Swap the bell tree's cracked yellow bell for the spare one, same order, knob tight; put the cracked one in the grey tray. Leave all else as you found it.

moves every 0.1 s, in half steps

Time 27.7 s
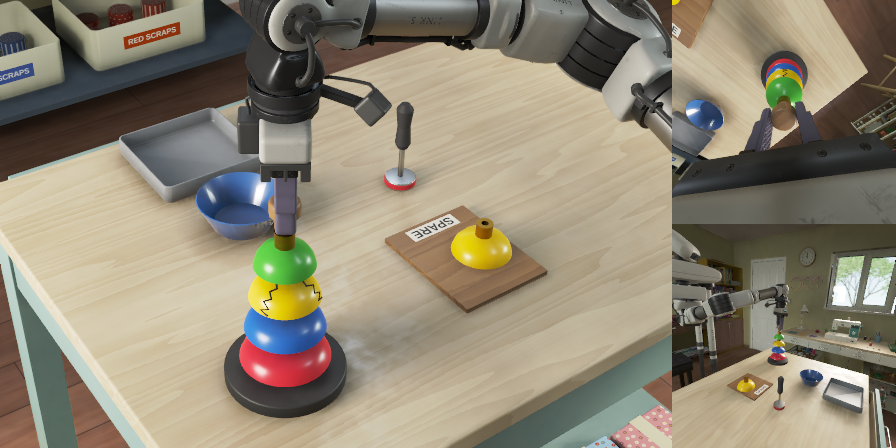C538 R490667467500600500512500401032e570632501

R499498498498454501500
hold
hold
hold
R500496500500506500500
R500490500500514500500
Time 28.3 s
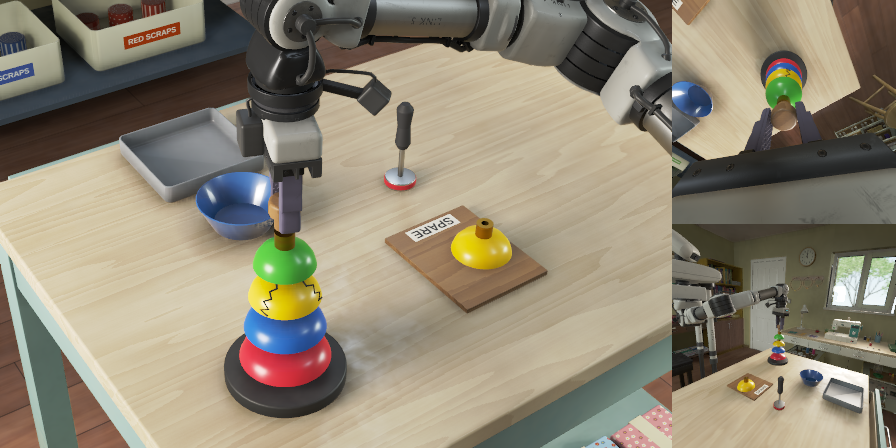C538 R490667467500600500524500403032e570633501

R500478500500524500500
R502470499500532500500
R504468501500538500500
R509470502500540500500
R516476504500540500500
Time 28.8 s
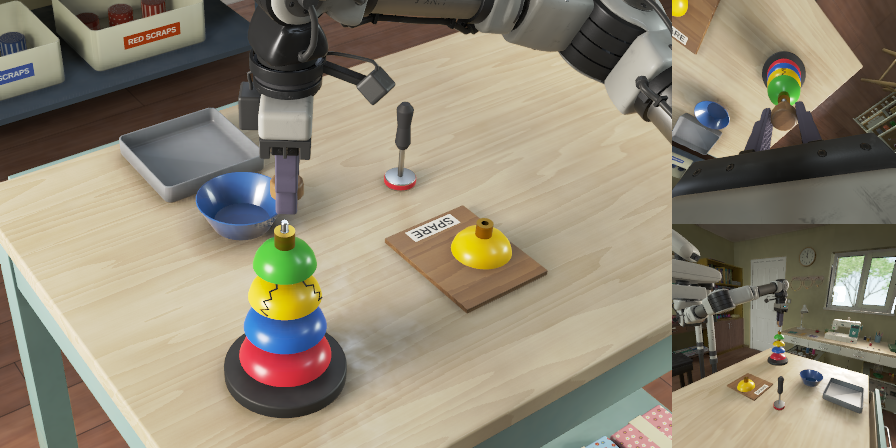C538 R491660467500600500497500400032e571628500

R522482506500540500500
R531492508499538498500
R538498510499538498500
R544504510500540500500
R547504512500540500500e552488516
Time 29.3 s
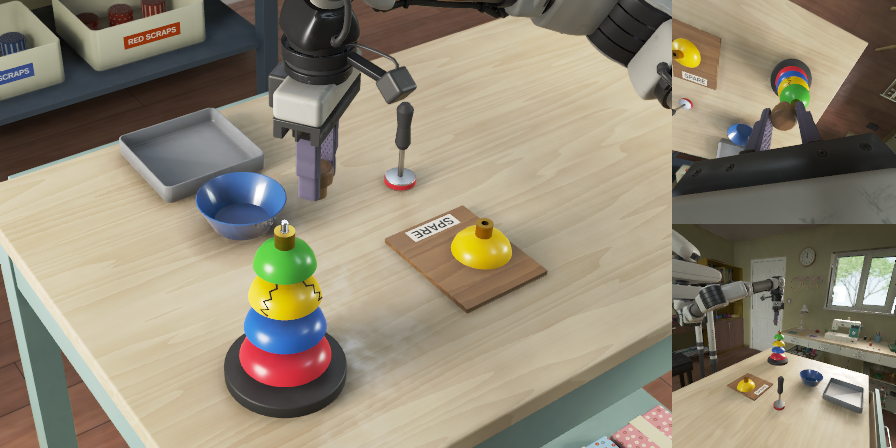C538 R499658469500600500463500407032e579625503

R547506512500540500500e554486514
R547506512498538501500
R545508512500538500500
R544510510499540498500
R542512509499540498500
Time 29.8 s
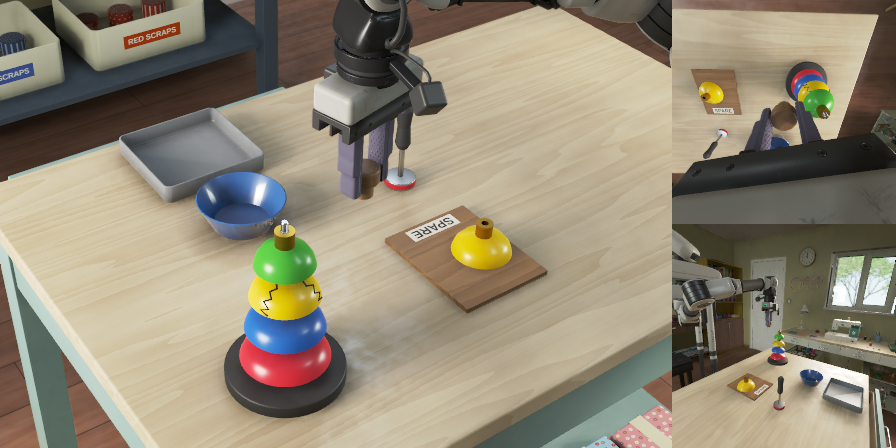C538 R510660473500600500433500426032e591622507

R540514510500540500500
R540516510500538500500
R538520510500538500500
R536522509500540500500
R533524507498540501500
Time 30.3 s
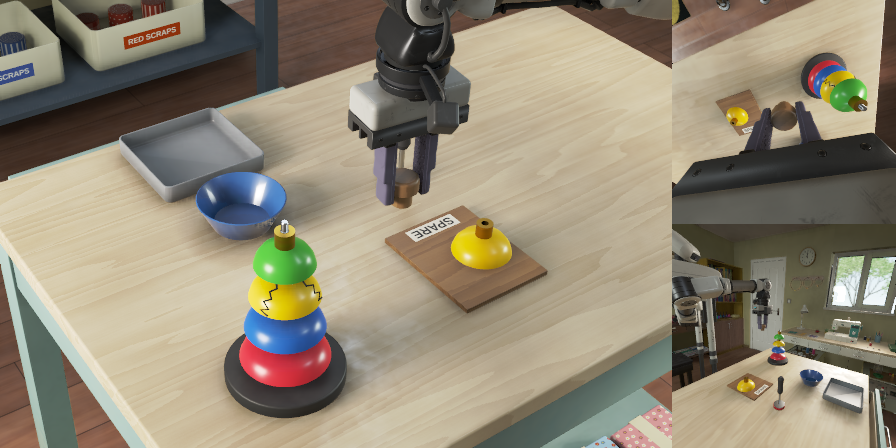C538 R520665475500600500412500453032e603621509

R531528508498540499500
R529530508499538498500e531514508
R527534507500538500500e525530514
R524538506500538500500e524528512
R522540506500540500500e524514506
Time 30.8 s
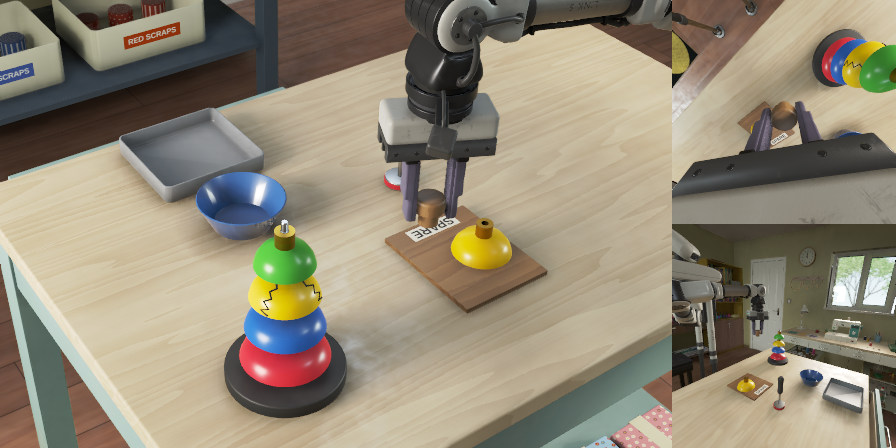C538 R528673477500600500401500486032e611625511

R520544505500540500500
R518546503500540500500
R515552502500538500500
R511556501500538500500
R506560500500538500500
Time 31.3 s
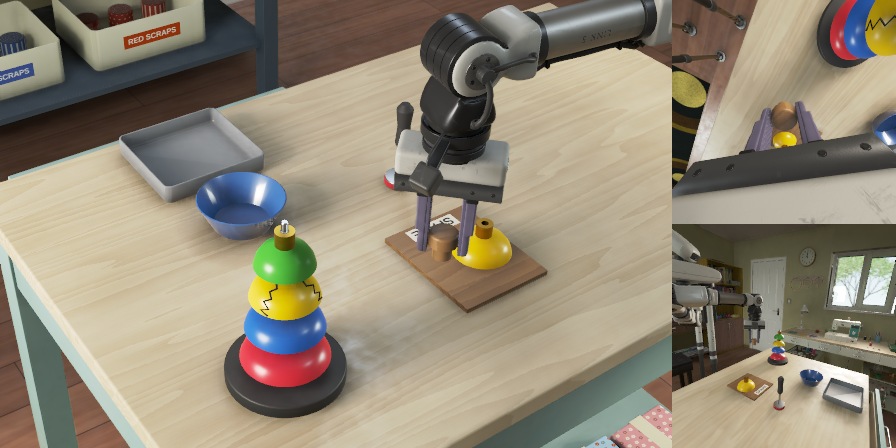C538 R532685478500600500402500521032e615627512

R504566501500540500500
R502568499500540500500
R500570500500538500500
R500570500500538500500
R500570500500540500500
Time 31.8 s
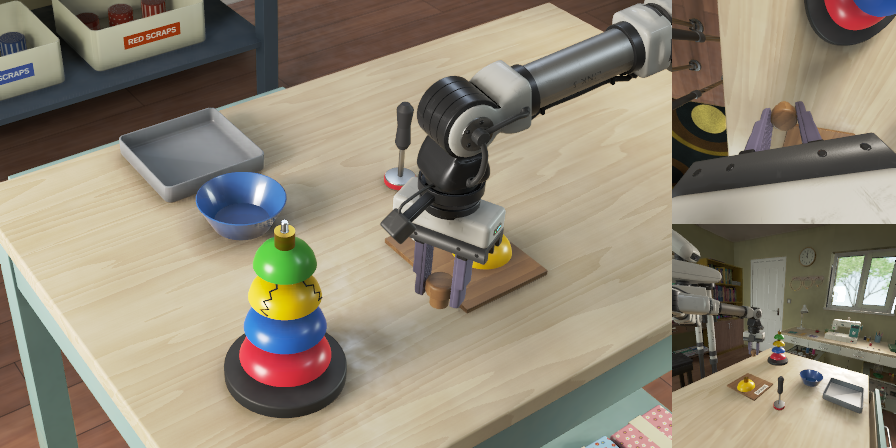C538 R532703478500600500415500553032e614631513

R500568500500538500500
R502560499500534500500
R502548499500526500500
R499534498500516500500
R500524500500508500500
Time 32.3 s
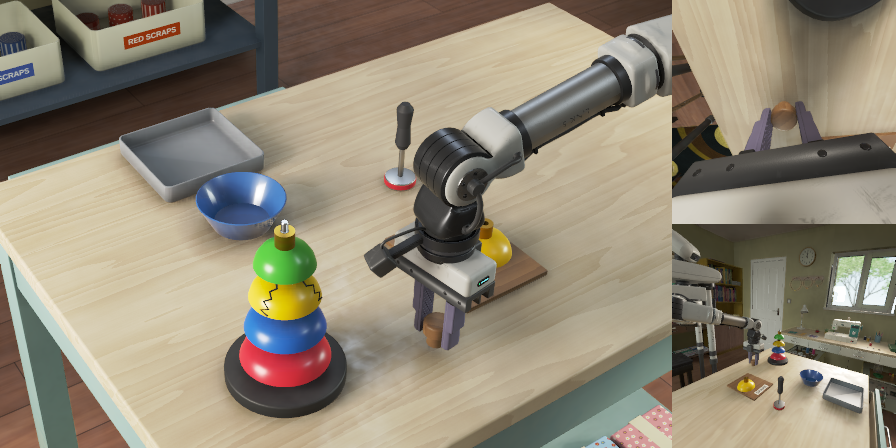C538 R532717478501600500432501573032e612636514

R500516500
R500512500
R500508500
hold
hold
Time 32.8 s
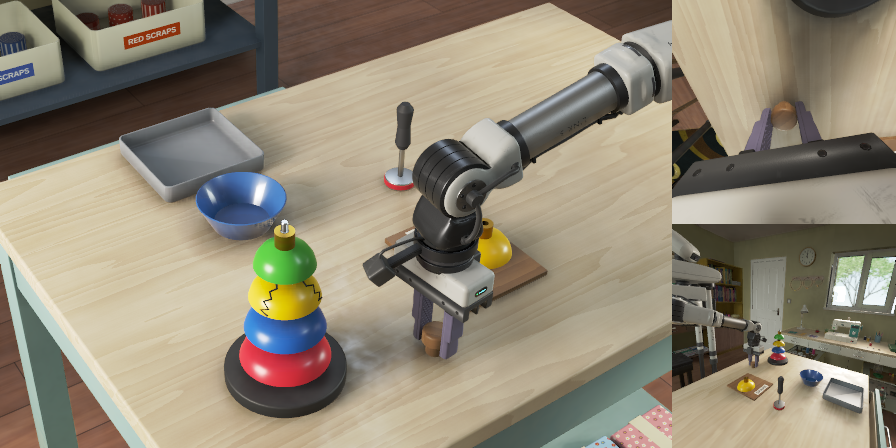C538 R532720478500600500433500574032e611638515

R500500500500500500516
hold
hold
hold
hold
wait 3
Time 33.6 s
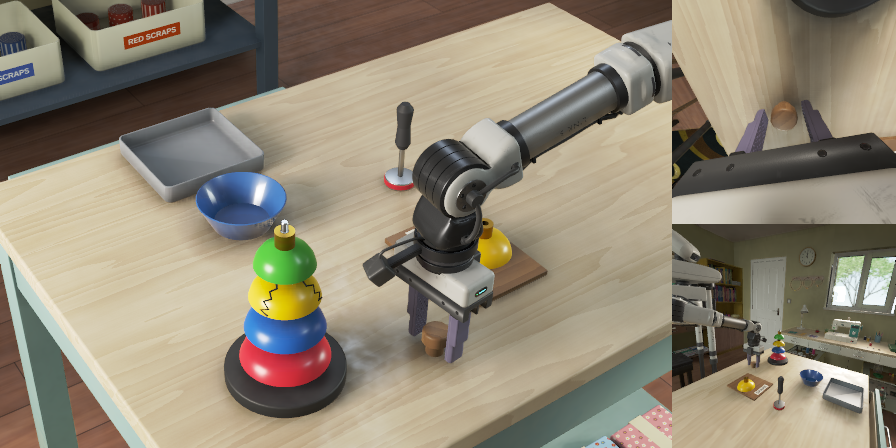C538 R532720478500600500433500574048e611638515

R500492500501504502500
R502480499500506506500
R503460497497510511500
R505442496496516516517
R500426494496522522500
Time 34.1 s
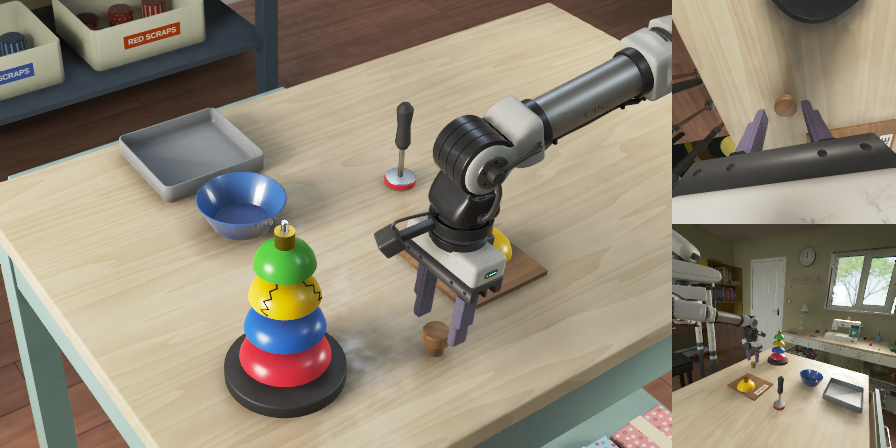C538 R533710478491600499440496580048e618635514

R493420490495526526500
R482424486495526526500
R475432484495528526500
R468438482495528526500
R463442479494528529500
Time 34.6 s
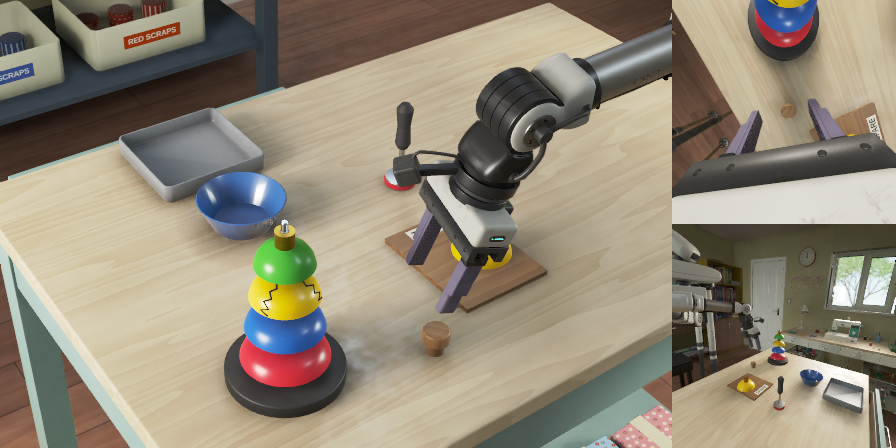C538 R527692474468595499463488592065e628630511

R459444480494528529500
R459444480494528529500
R459444480495526528500
R459444480495526528500
R459446480495528528500e482494501
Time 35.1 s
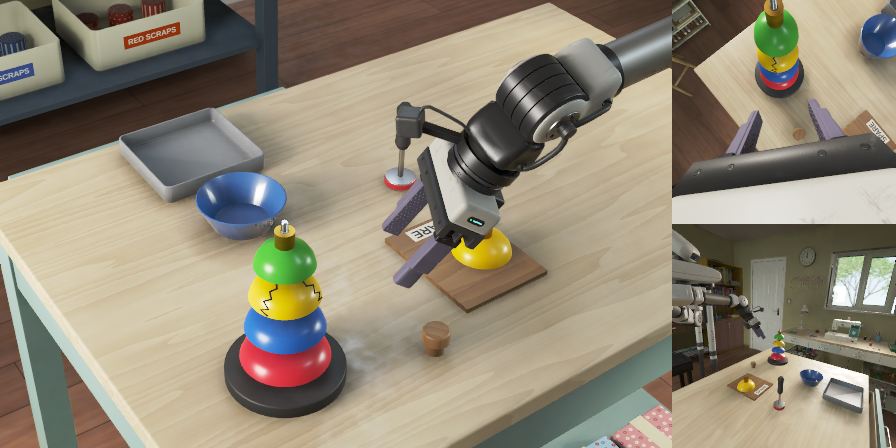C538 R517678468446584505490487599065e628625510

R461446480494528529500e474516509
R462444482494528529500e469514509
R460446482494528529500
R456452485495528526500
R454464490495526526500
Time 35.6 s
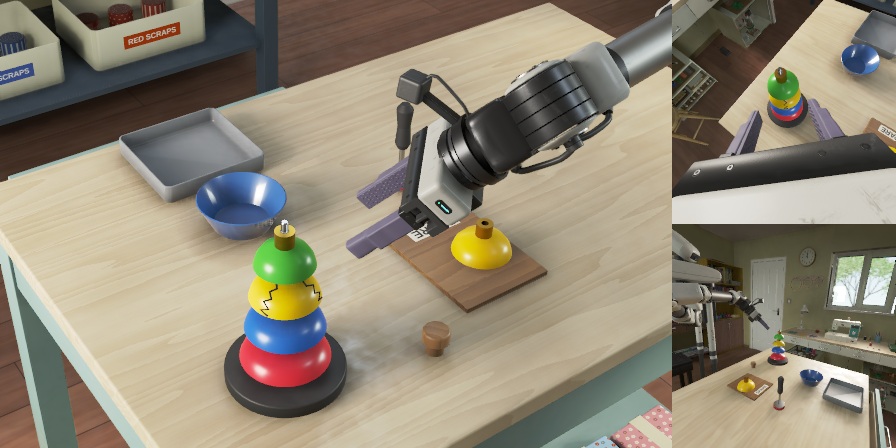C538 R507665464430569517517494598065e620625511

R448486500495524526500e441516506
R446506507496522522500e434544516
R457516508496516516500e443544512
R471518506498510509500
R485514504
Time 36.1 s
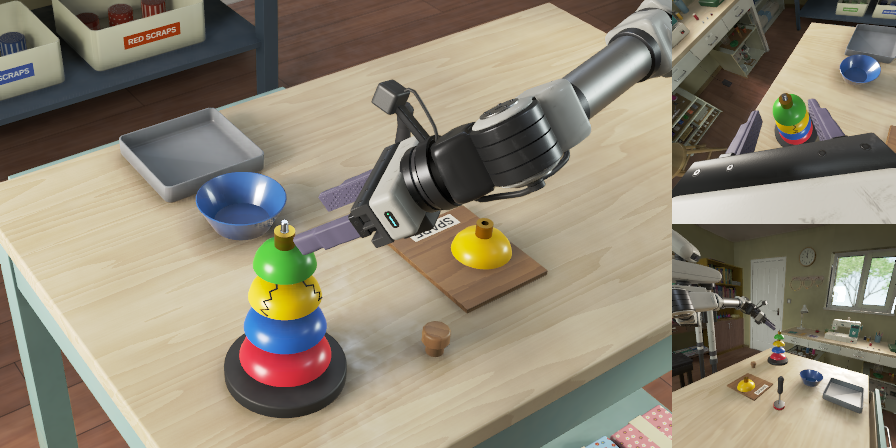C538 R496667465423559525531500595065e607631513

R493508504
hold
hold
hold
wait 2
R494504502501500502470
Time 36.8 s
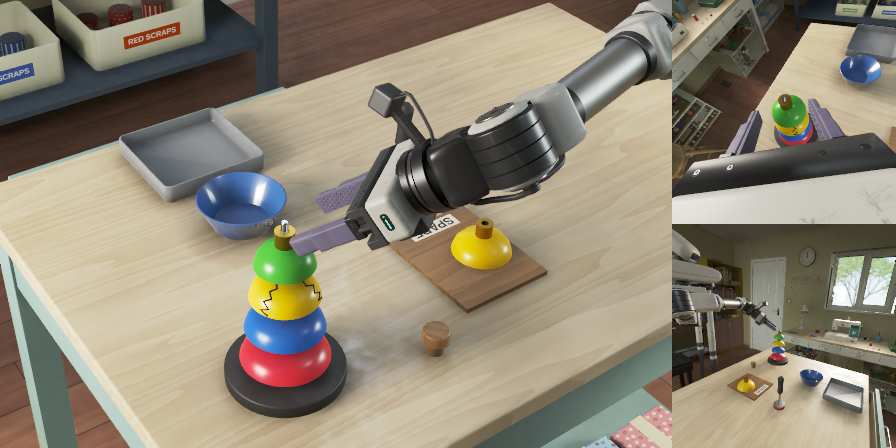C538 R495667465423559525531500595065e606632513

R488508503
R481514507500500500500
R476518511
R474520511
R474520511
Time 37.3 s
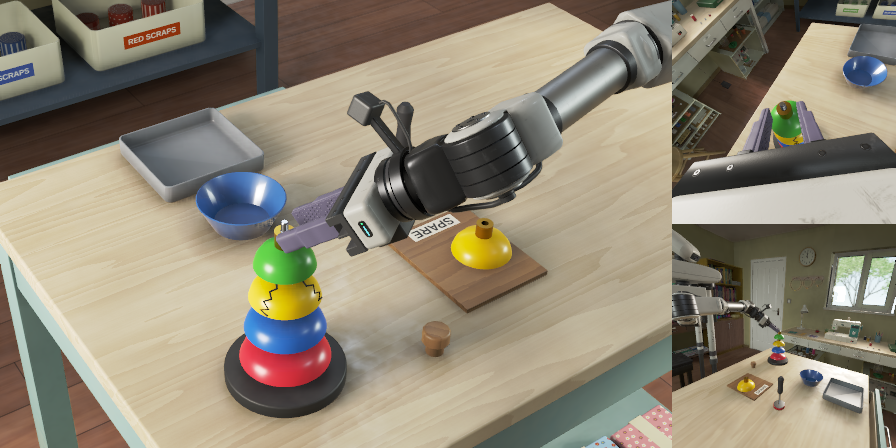C538 R490671468423559525532500595035e603635513

R479516508
R485512506
R492506502
hold
hold
R501500502500500500480
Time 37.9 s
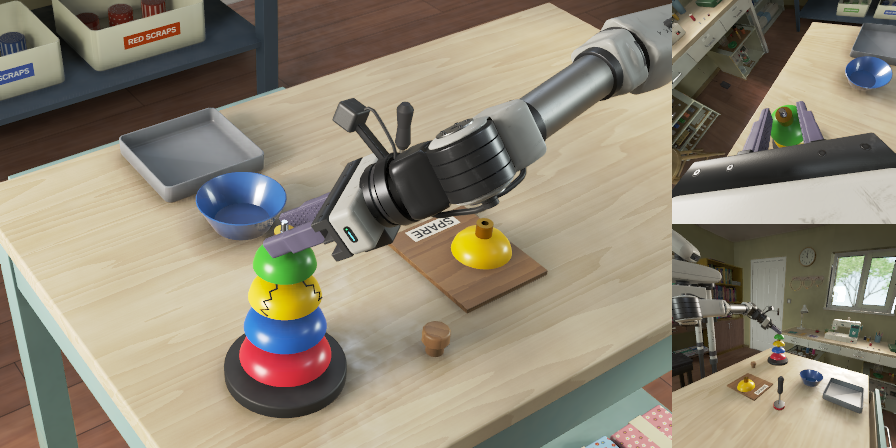C538 R487673469423559525531500595035e600636513

hold
R500500500
hold
hold
hold
hold
R500500500500500500490
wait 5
R500490500
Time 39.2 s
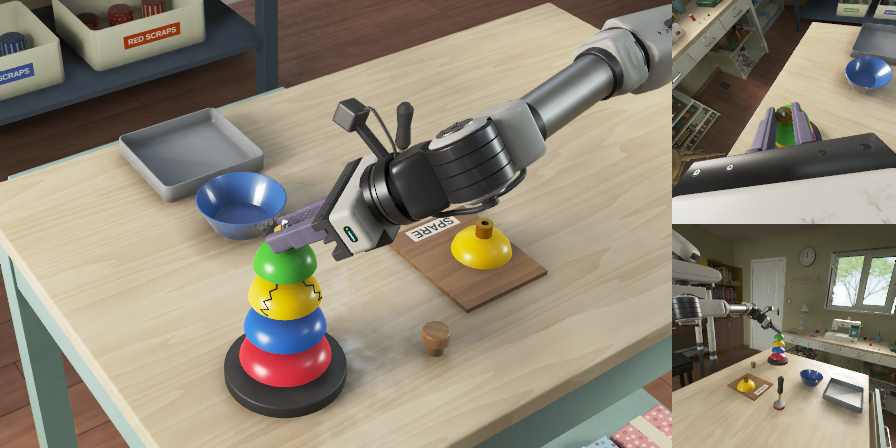C538 R487673469423559525531500595021e600636513

R500478500
R500460500
R500448500
R501440502
R501438502e510464491
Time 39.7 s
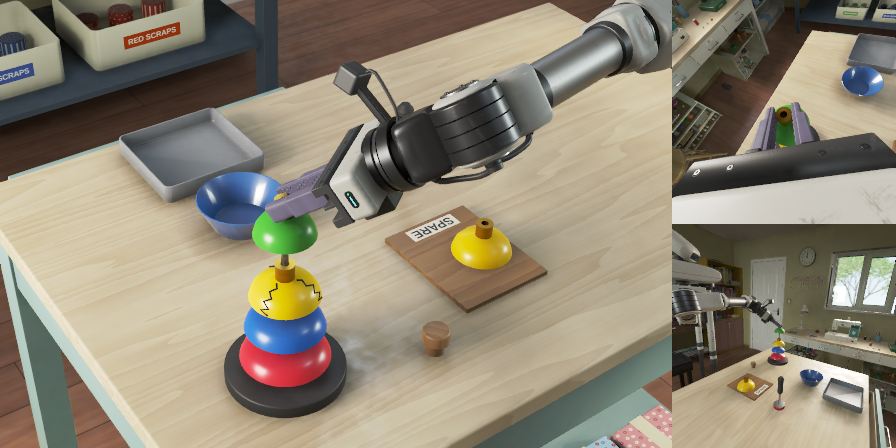C538 R487662469423559525531500595021e601632512

R502436508501502502500
R506440521501504502500
R517460551500512500500
R525482582500518500500
R532504601500522500500
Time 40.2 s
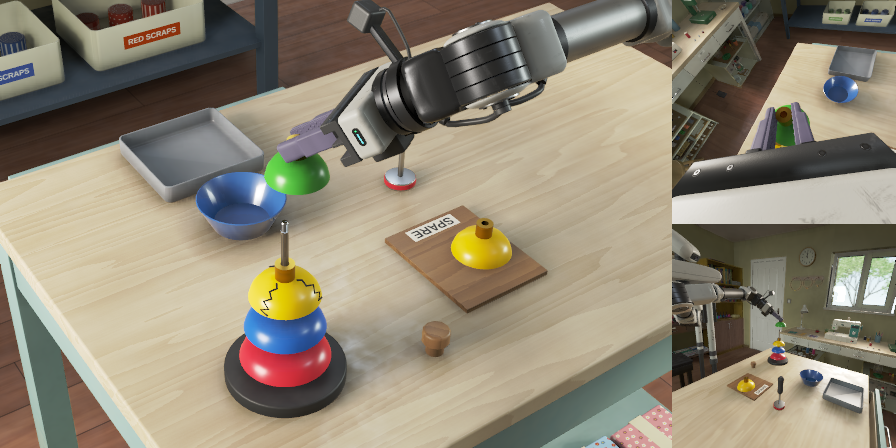C538 R491652481426559532540500592021e608626511

R534520605500522500500
R532536599500522500500
R530550591500520500500
R527564575500518500500
R524576562500514500500
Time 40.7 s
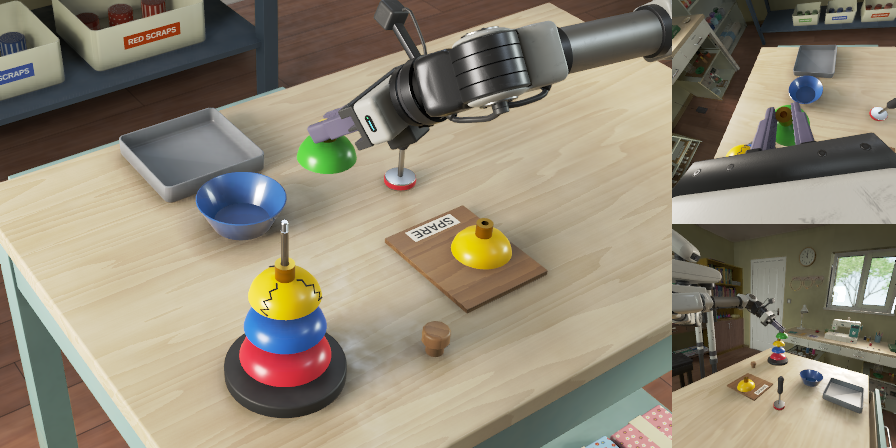C538 R498664504432559544555500583021e620634514

R517584545502510499500e517542508
R511588532500508500500e510542507
R507590517e504544507
R504592507500502500500
R502592501
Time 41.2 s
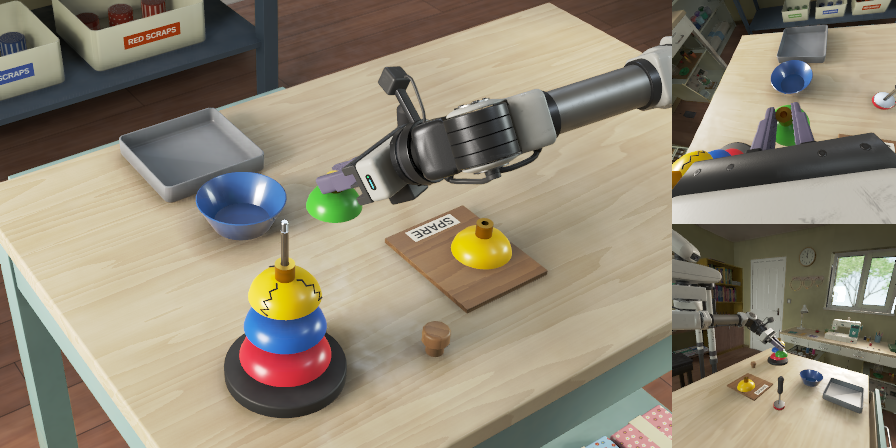C538 R500687510435558548559500581021e622646516

R500592500
R499590498e495556504
R499586498
R501574498
R501558498e498536499
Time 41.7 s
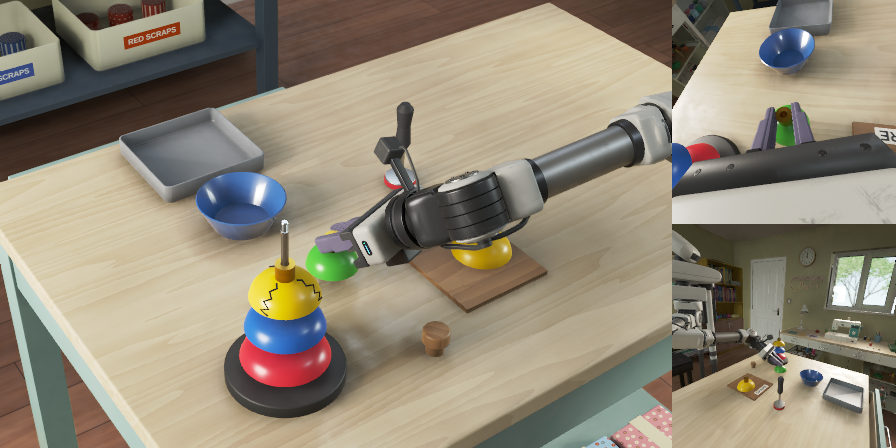C538 R500708510435558548559500580021e621661516

R502538499e498518499
R500524500
R500516500
R500514500
hold
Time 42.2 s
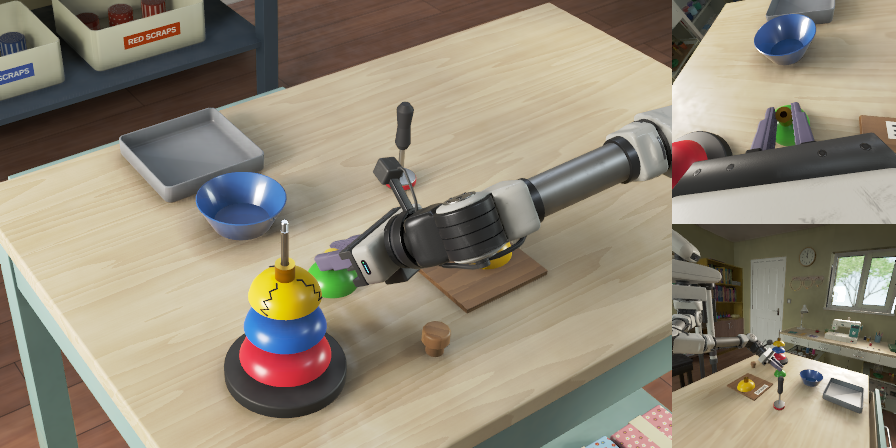C538 R500714510435558548559500581021e621665516

hold
R500500500
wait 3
R500500500500500500517
hold
R500502500
hold
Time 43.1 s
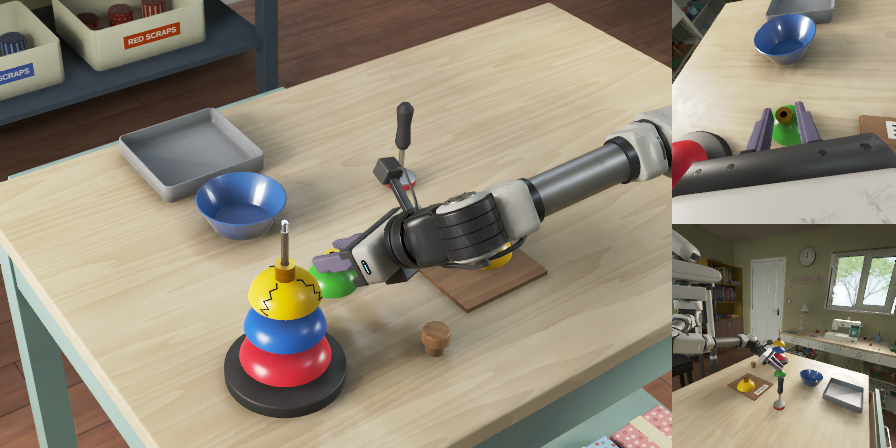C538 R500714510435558548559500580038e621665516

hold
hold
R504492499
R508480498500498500500
R513460496500496500500
R518444491499494498527
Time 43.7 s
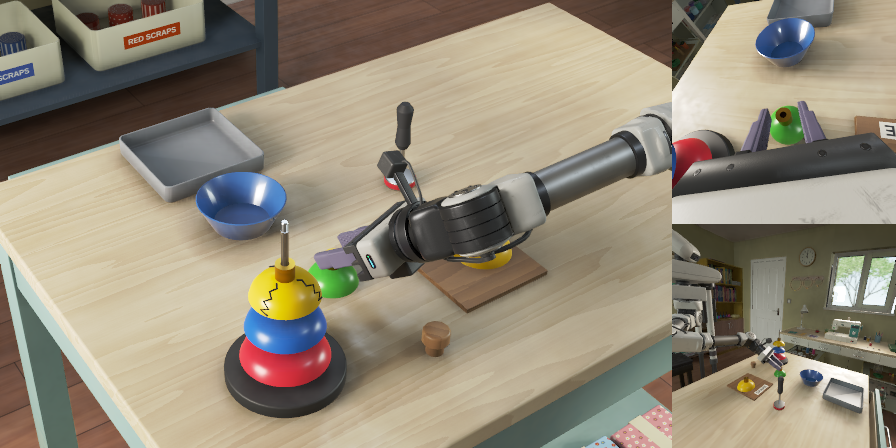C538 R502710510434558547558500581038e623663516

R521424479499492498500
R519414465499490498500e522430496
R512416445498488499500e509430495
R502424425498488499500e489438497
R495436410499486498500
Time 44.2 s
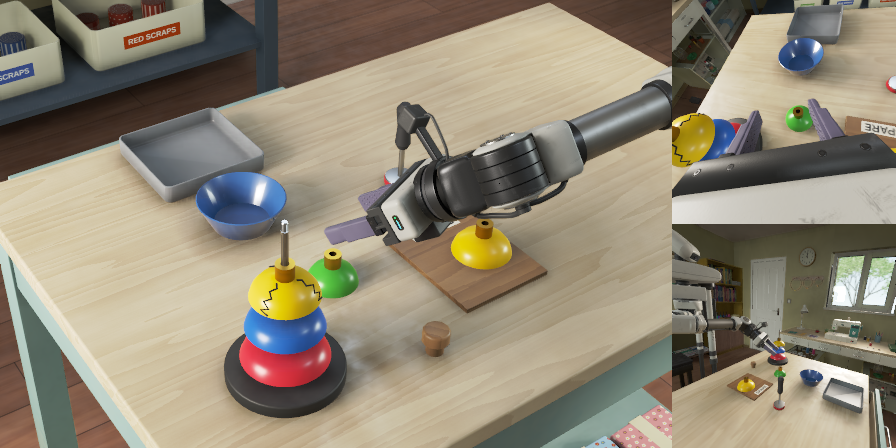C538 R505690499431560541551500586065e626647515

R492440407499486498500
R490444405499484496500
R488444406499484496500e453454496
R486448406499484498500e448450492
R481456410498486499500e442460491
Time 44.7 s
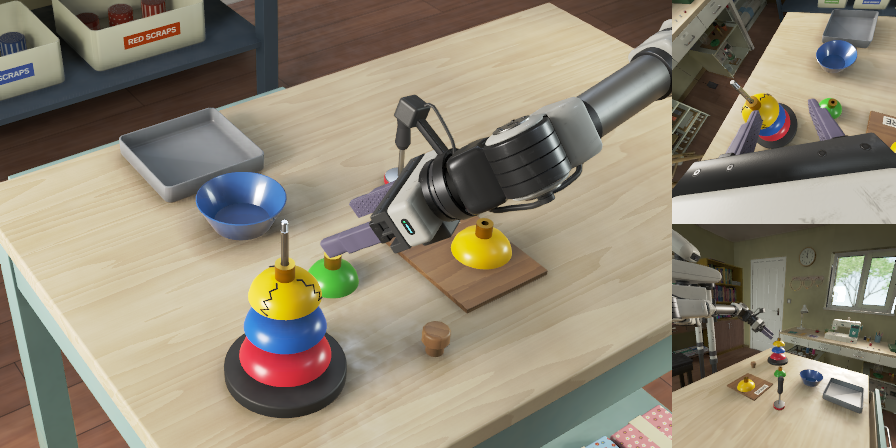C538 R503675474428562531539499592065e615636514

R468486436498488499500
R456514469499490498500
R461528494499494498500
R476522503500496500500
R488514503
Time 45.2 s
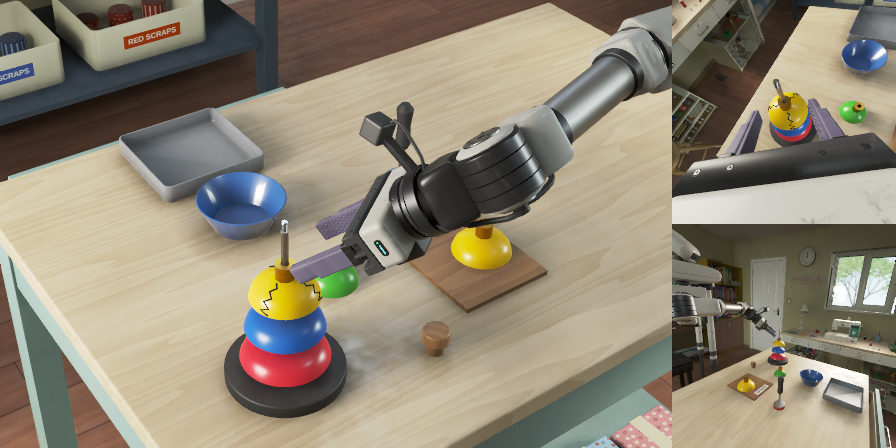C538 R495677466427563525532500595065e604636514

R494506502
R496504501
hold
hold
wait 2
R492506502500500500470
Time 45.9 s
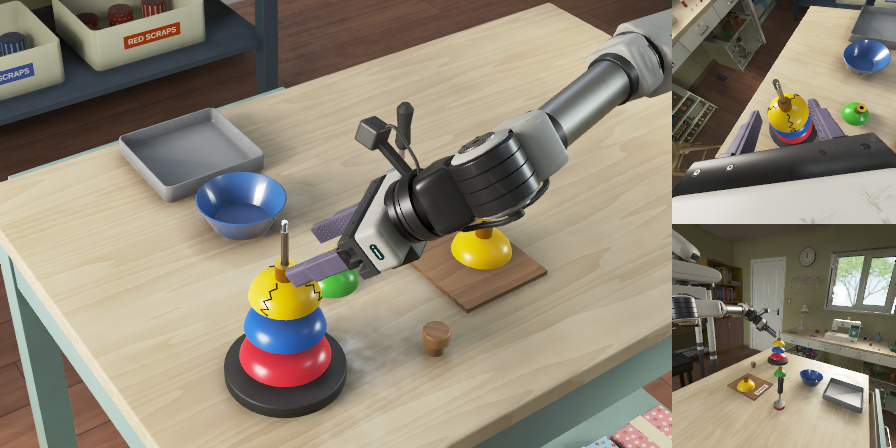C538 R494678466426563525532500595065e603636514

R485514506
R476524509
R470528511
R472526510
R479518508
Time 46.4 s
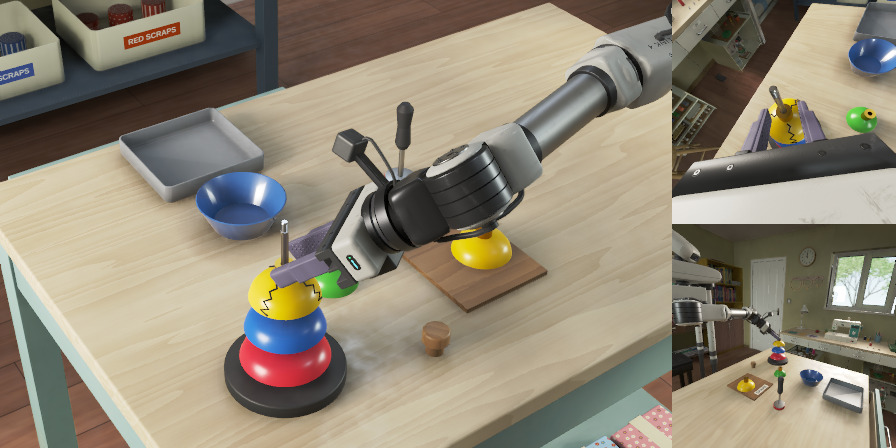C538 R489683468426563525532500595035e599640514

R488510503
hold
hold
R501500502500500500480
hold
R500500500
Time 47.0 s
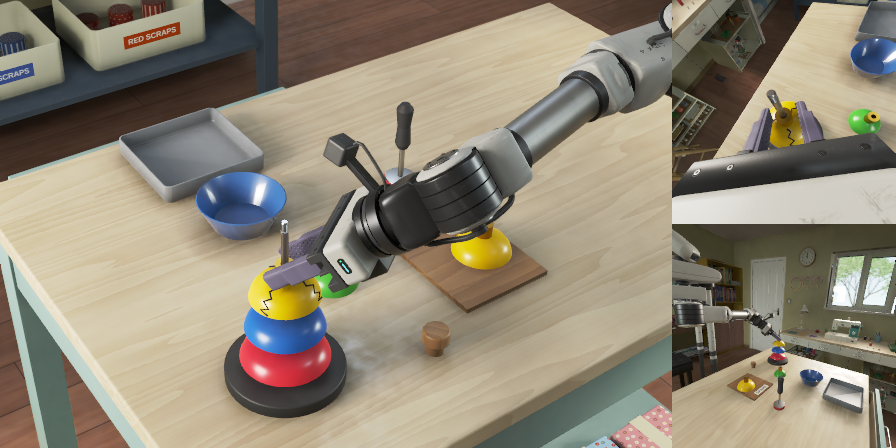C538 R487685469426563525532500595035e598641514

hold
hold
hold
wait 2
R500490500500500500490
R500476500
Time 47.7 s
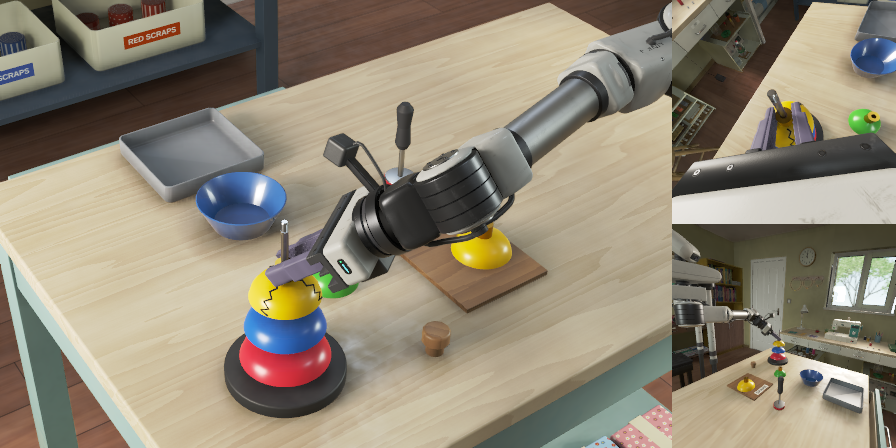C538 R487684469426563525532500595022e598641514

R500458500e505470495
R500446500
R500438500
R500436500
R500436500
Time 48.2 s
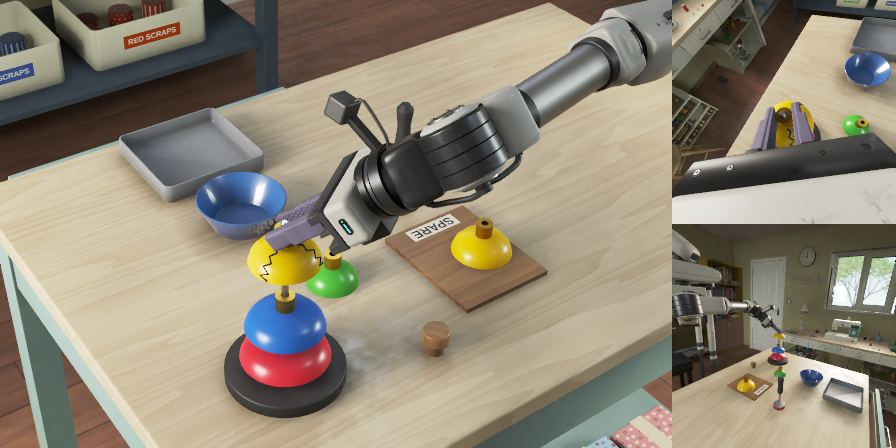C538 R487671469426563525532500595021e599633512

R499436502
R499438502
R497438505
R491446526500504500500
R484456552500506500500
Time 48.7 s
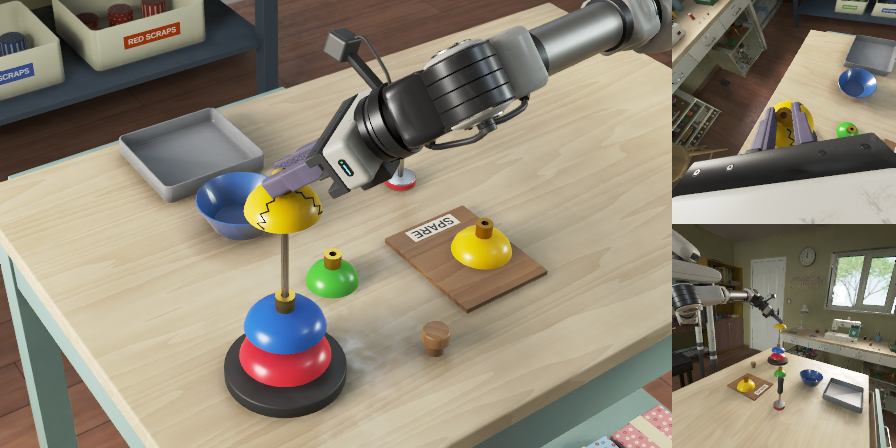C538 R486655470427563525532500595021e601627510

R475484582500510500500
R468510602501512502500
R464526610501512502500
R465526612500512500500e498522507
R464526610500512500500e491518505
